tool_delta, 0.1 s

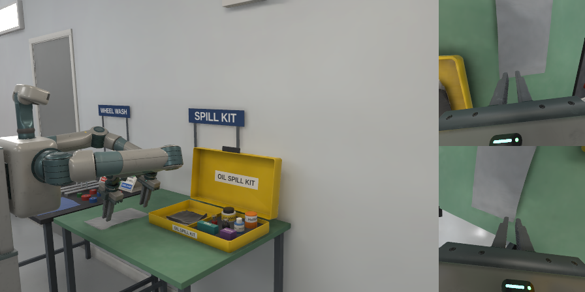R -568 630 1725, -27 94 23, 78 35 -52, 18. L -427 629 1929, -28 94 19, -78 -34 53, 18. Base. Camera 697, 0 16 99, 100 1 0

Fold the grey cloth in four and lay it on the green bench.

R508496487496498481500 L503542500507509483500 B500500500
